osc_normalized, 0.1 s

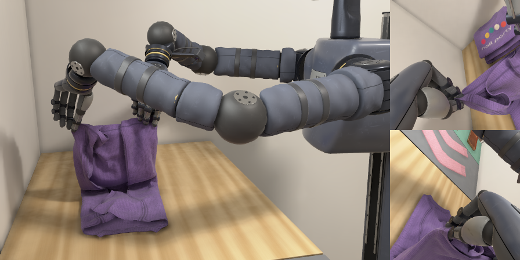R 535 99 1005, 24 4 -97, -7 100 2, 0, tips 13 41 126, 22 53 126, 1 50 127, -13 47 122, -28 49 110. L 709 133 1006, 28 -19 -94, -27 93 -27, 0, tips 14 -40 125, 21 -52 126, 4 -50 127, -13 -47 122, -28 -49 110. Base. Camera 466 1143 1226, -3 -97 -23, -100 3 -2

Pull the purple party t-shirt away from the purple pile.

[-0.003, 0.032, -0.021, 0.000, 0.000, 0.000, 1.00, 0.000, 0.000, 0.000, 0.000, 0.000, 0.000, 0.000, 0.000, 0.000, 0.000, 0.000, 0.000, 0.000, 0.000, 0.000, -0.007, 0.037, -0.018, 0.019, 0.000, 0.000, 1.00, 0.000, 0.000, 0.000, 0.000, 0.000, 0.000, 0.000, 0.000, 0.000, 0.000, 0.000, 0.000, 0.000, 0.000, 0.000, 0.000, 0.000, 0.000]
